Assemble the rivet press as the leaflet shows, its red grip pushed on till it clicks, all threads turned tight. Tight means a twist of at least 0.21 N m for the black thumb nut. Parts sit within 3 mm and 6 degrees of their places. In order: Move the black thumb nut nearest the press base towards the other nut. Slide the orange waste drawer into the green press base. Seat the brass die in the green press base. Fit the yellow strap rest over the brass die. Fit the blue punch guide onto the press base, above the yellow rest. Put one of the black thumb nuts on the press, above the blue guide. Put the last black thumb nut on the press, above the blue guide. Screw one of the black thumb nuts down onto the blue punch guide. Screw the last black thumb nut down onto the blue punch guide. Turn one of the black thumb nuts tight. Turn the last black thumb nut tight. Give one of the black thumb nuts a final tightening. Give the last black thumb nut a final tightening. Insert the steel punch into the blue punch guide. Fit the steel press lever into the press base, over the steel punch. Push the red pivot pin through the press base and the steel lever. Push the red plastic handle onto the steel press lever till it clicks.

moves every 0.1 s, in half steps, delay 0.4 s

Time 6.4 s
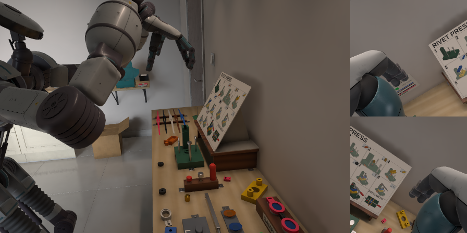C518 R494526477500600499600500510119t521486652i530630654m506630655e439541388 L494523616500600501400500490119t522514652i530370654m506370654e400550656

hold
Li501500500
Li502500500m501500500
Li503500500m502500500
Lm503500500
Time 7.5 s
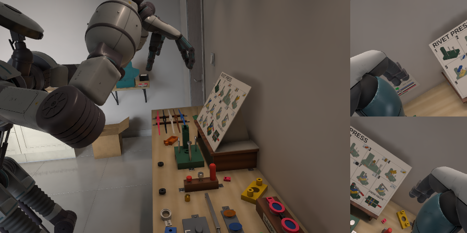C518 R494526477500600499600500510119t521486652i531629654m506630655e439541389 L494523617500600501400500490119t522514652i534371654m509370654e400550656

Ri502500500m501500500
Ri503500500m502500500
Rm503500500
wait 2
Ri501500500
hold
R499508502t500502501i500495501m500498500e497498495 L498506493500500497500t500498501i500505501m500502500e492500506
R494532510500498500500t500505501i500491501m500494500e485492477 L494522476502498491500t500495501i500509501m500506500e469500521
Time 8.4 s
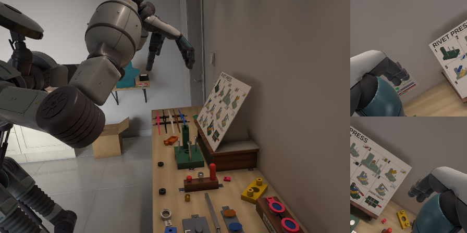C518 R494526477500600499600500510119t521486652i533629654m509630655e439541389 L494523617500600501400500490119t522514652i534371654m509370654e400550656

R489558519500496500500t500509501i500489500m500491500e474486462 L488542456503496484500t500491501i500511500m500509500e461514524
R482582527500494500500t500511501i500490500m500489500e475504465 L482558435504494477500t500489501i500510500m500511500e461536522
R480598530500492500500t500512501i500490500m500489500e483532477 L481570421505494473500t500488501i500510500m500511500
R480606533502492501500i500490500m500489500e488552487 L482574419503494471500i500510500m500511500
R481606534503492500500i500489500m500489500e488554490 L484576418503494471500i500511500m500511500
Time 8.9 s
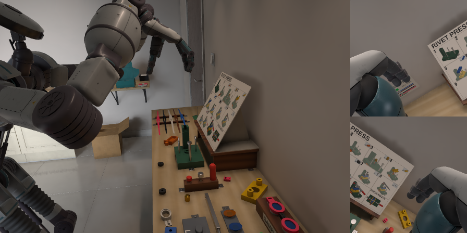C518 R492534480500600499599500511108t521492653i533618655m509623654e436539385 L493529610508600503401508488108t522508653i533382655m509377654e396550659

R480608536502492501500t500501498i500489500m500489500 L482580419503494471500t500499498i500511500m500511500
R479606534500492500500t500504499i500489500m500489500 L479578419505496473500t500496499i500511500m500511500
R479604534500492500500t500508499i500495500m500489500 L480578422505498473500t500492499i500511500m500511500
R479606534500492500500t500510500i500495500m500495500 L480584428504504474500t500490500i500505500m500511500
